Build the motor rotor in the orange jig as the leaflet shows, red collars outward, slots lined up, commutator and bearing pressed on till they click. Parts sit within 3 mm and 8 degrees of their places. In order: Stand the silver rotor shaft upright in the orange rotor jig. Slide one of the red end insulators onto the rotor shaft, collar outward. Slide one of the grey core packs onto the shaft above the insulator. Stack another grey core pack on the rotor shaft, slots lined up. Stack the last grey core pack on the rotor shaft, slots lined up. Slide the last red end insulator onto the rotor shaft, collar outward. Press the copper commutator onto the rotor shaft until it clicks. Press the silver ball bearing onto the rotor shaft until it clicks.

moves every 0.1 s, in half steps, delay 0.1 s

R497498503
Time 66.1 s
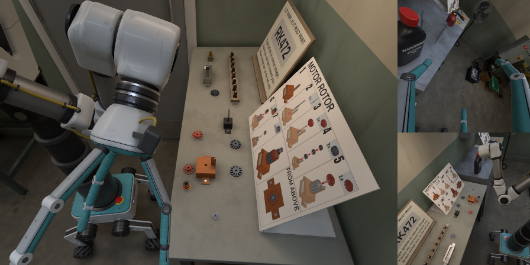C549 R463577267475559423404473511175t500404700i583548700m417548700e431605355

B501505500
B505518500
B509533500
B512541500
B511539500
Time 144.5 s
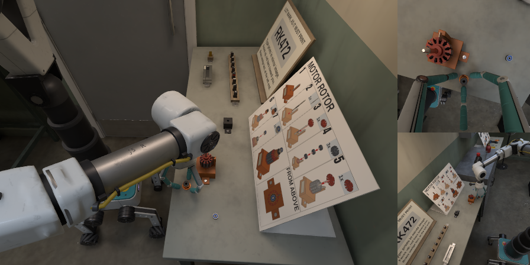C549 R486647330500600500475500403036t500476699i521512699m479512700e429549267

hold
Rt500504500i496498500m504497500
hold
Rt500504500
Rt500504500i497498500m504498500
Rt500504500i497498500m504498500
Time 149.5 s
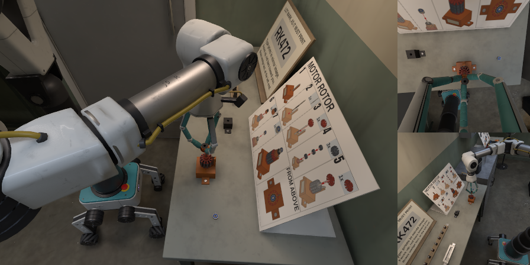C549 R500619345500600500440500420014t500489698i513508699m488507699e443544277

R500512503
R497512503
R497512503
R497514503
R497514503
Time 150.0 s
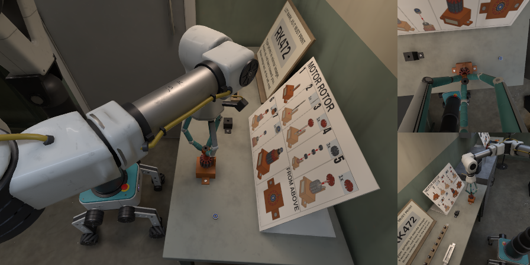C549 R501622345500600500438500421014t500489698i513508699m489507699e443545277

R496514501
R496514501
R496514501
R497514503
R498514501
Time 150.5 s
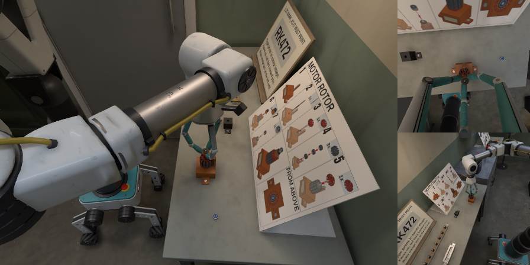C549 R501625345500600500438500421014t500489698i514508699m489507699e443546277

R498514501
R498512501
hold
hold
hold
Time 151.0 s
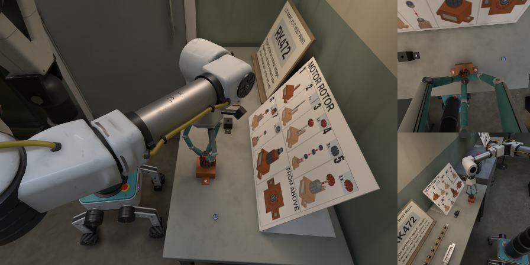C549 R501627345500600500438500421014t500489698i514508699m489508699e443547278

Rt501513496i477489490m520491492
R497504503
R497510503
R497516503
R498520501
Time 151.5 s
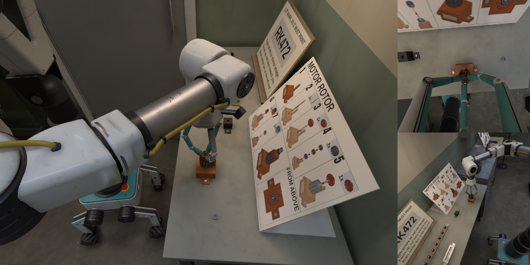C549 R501628345500600500438500421014t500489698i513508699m489508699e443547278

R498522501
R498522501
R498518501t500513495i479488492m518487492
R497510500
R497504500
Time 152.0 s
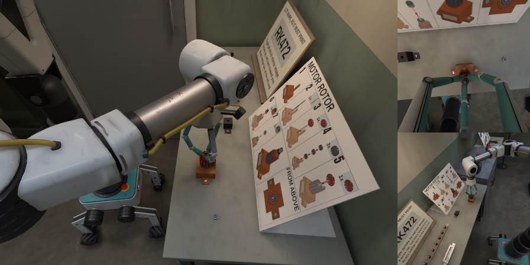C549 R501628345501600500438500421013t500489698i513508698m489508698e443548278

R497498500
R497496500
hold
hold
hold
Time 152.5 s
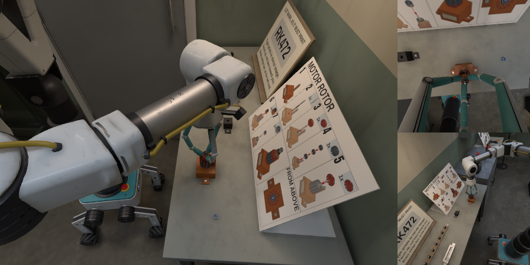C549 R501628345500600500438500421014t500489698i513508698m489507698e443548278

R497494503t500507498i489494497m510494497
R497490503t500501500i500499500m501500500
R497478503t500499500i501500500m499501500
R499464498500498500500t500498500i501500500
R502446477500496500500t500498499i501501499m498501499
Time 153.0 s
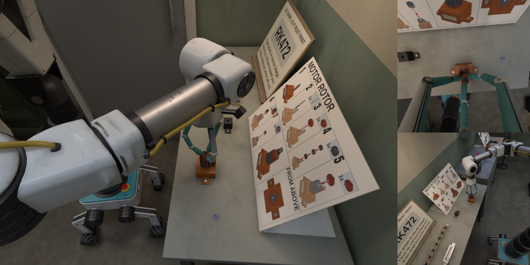C549 R501626345500600500438500421018t500487699i516509699m488508699e443547278

R507436451500494500500t500498500i502501500m498501500
R512452416500492500500t500491500i506504500m493504500
R514482388500492500500t500491501i505503501m494503501
R516516374500492500500i503502501m495502501
R518540370500492500500
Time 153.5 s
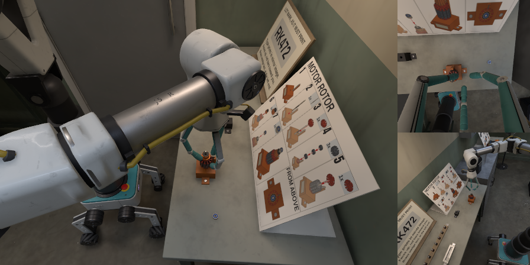C549 R503619332500600500442500419033t500477699i521512699m481512699e438543273

R517558375500492500500t500499500m498500500
R516570384500492500500
R512578410
R509580441
R503566469e497512500
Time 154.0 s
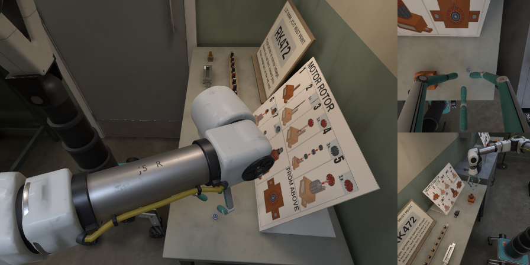C549 R506629311499600501446500416035t500476699i521512700m479512699e430544267

R500548487
R497526497
hold
R497504503
hold
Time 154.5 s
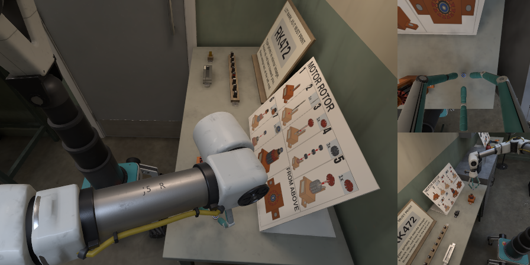C549 R507639307500600500446500416036t500476699i521512700m479512699e429546267

hold
hold
R497500503500496500500t500502501i497498500m502500501
R497502503500490500500t500501500i497498499m502499500
R497508503500480500500t500507498i490494497m509495498
R500512503500470500500t500501500i499500500m501499500
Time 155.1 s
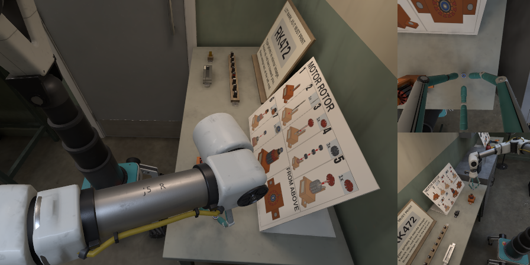C549 R507640307500600501448500414031t500478699i518510699m481511699e430546267

R500514503499466498500t500506499i494496498m507496498
R500516503499466498500t500499501i504502501m498501501
R498520504499472498500m498501501
R497524503500480500500i504503502
R497524503
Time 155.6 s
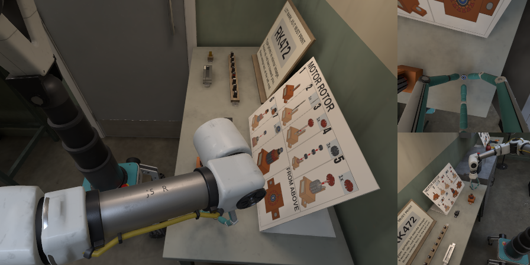C549 R507643307500600500465500406025t500481699i516509699m484509699e430547268

R497522503
hold
R498506501
hold
hold
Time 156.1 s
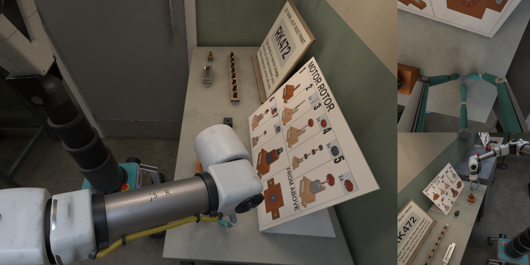C549 R507647307500600500470500405028t500480699i518511699m482510700e431548268

Rt500502500i498498500m503499500
Rt500504500i496497500m505498500
Rt500504500
Rt500504500i496498500m504498500
Rt500504500i496498500m504498500
Rt500504500i496498500m504498500
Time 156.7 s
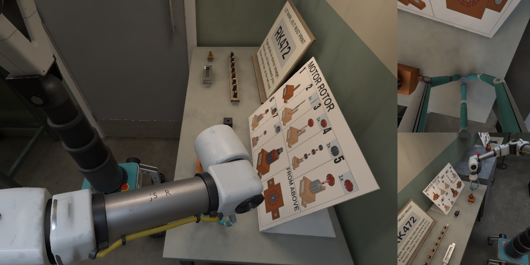C549 R507647307500600500470500405017t500485699i513508699m487508699e431549268

Rt500504500i496498500m504498500
Rt500501500i496498500m504498500
Rt500504499i495497498m505497498
Rt500510496i487492494m513492494
Rt500517493i479488490m521488490
Rt500517493i479487490m521488490
Rt500512495i482489492m517492493
Rt500510496m516492493
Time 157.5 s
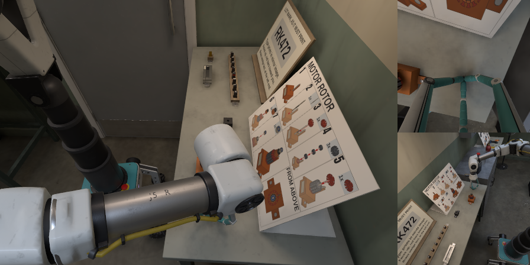C549 R507647307500600500470500405002t500493697i507504697m493503697e431548268

Rt500511496i483490493m517491493
Rt500512495i482490492m518491492
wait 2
R497496503
R497486503
R497468503
R498446504
R496418511
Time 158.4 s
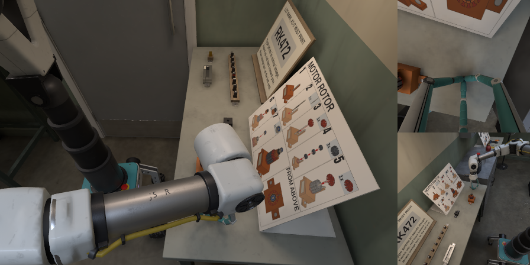C549 R507646307500600500470500405003t500493697i507504697m493503697e430548268

R492398525500504500500
R488394551500510500500
R481400578500518500500
R477408599498522501500
R473418610498524501500
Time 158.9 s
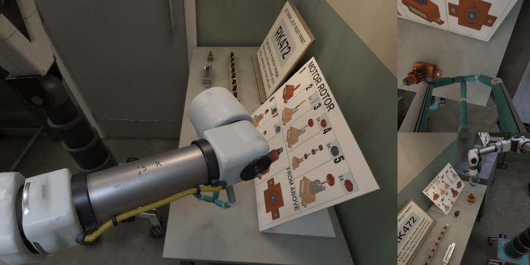C549 R506629313500600501466501406003t500493697i507505698m493503697e430543267

R472432615498524501500
R471450616500524500500e541494528
R472472605501522502500
R476486591501518502500
R483496568501512502500
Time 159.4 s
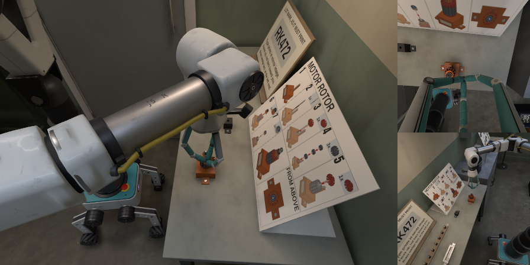C549 R501617332500600500453500412003t500493697i508505698m493503697e437542272

R487500547500508500500
R491500530
R492500519
R496498514
hold
